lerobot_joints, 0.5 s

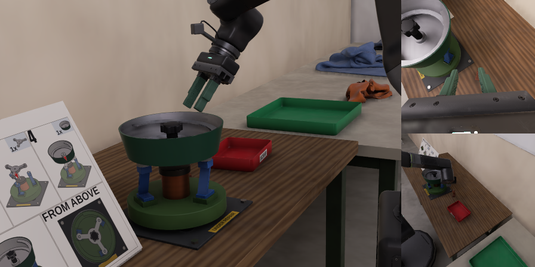R joints 18 28 83 42 59 95, 574 -85 191, 42 46 -78, 75 -67 0, 40. Torso joints 418. Base. Camera 174 1063 465, 31 -91 -27, -95 -31 -6
{"j1.pos": 18.0, "j2.pos": 27.6, "j3.pos": 83.4, "j4.pos": 41.7, "j5.pos": 59.0, "j6.pos": 94.6, "grip.pos": 36, "t1.pos": 417.5, "forward.pos": 0.0, "left.pos": 0.0, "turn_left.pos": 0.0}

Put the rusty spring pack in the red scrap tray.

{"j1.pos": 22.3, "j2.pos": 33.2, "j3.pos": 90.4, "j4.pos": 58.3, "j5.pos": 43.1, "j6.pos": 85.1, "grip.pos": 36, "t1.pos": 417.6, "forward.pos": 0.0, "left.pos": 0.2, "turn_left.pos": 0.0}
